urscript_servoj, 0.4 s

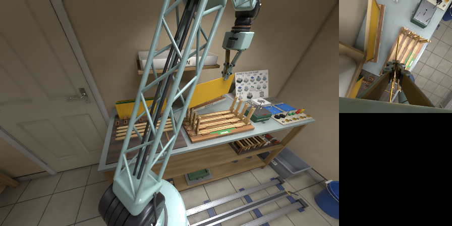R joints 143 27 77 1 77 20, -601 -485 371, 1 0 -100, -30 96 -1, 2. Torso joints 35. Base. Head -106 37. Camera -44 127 629, -22 -77 -60, -96 27 0
servoj([2.4898, 0.4640, 1.3402, 0.0096, 1.3465, 0.3494])
rq_move(253)
set_torso([0.035])
set_base([0.000, 0.000, 0.0000])
set_head([-1.8456, 0.6472])

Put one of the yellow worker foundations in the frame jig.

servoj([2.5197, 0.5603, 1.2045, 0.0062, 1.3778, 0.5774])
rq_move(255)
set_base([0.000, 0.000, -0.0001])
